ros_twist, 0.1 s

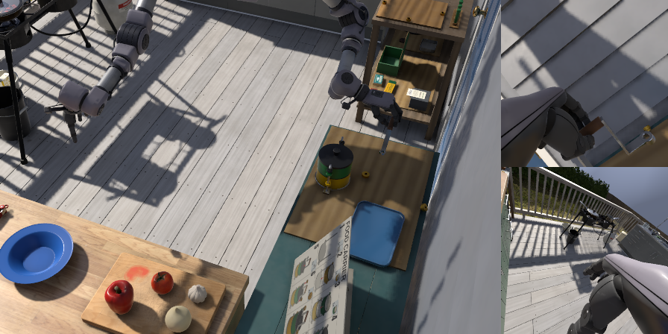R 576 -420 260, 13 -3 -99, -84 -53 -9, 96, tips 15 -12 123, 26 105 124, 5 106 125, -16 106 122, -40 102 103. L 298 649 247, 10 52 -85, -16 -83 -53, 12, tips 15 -32 123, 22 -59 125, 5 -59 125, -12 -42 56, -28 -39 51. Base. Camera 1830 454 1500, -69 -14 -71, -20 98 1

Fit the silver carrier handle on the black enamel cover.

right_twist: {linear: {x: 0.000, y: 0.000, z: 0.000}, angular: {x: 0.00, y: 0.00, z: 0.00}}
right_gripper: {position: 0.096}
right_thumb: {thumb_x: 0.000, thumb_y: 0.000, thumb_z: 0.000}
right_index: {index_x: 0.000, index_y: 0.000, index_z: 0.000}
right_middle: {middle_x: 0.000, middle_y: 0.000, middle_z: 0.000}
right_ring: {ring_x: 0.000, ring_y: 0.000, ring_z: 0.000}
right_little: {little_x: 0.000, little_y: 0.000, little_z: 0.000}
left_twist: {linear: {x: 0.095, y: -0.218, z: -0.012}, angular: {x: 0.00, y: 0.00, z: 0.00}}
left_gripper: {position: 0.000}
left_thumb: {thumb_x: 0.000, thumb_y: 0.000, thumb_z: 0.000}
left_index: {index_x: 0.000, index_y: 0.000, index_z: 0.000}
left_middle: {middle_x: 0.000, middle_y: 0.000, middle_z: 0.000}
left_ring: {ring_x: 0.000, ring_y: 0.000, ring_z: 0.000}
left_little: {little_x: 0.000, little_y: 0.000, little_z: 0.000}
cmd_vel: {linear: {x: 0.000, y: 0.000}, angular: {z: 0.00}}
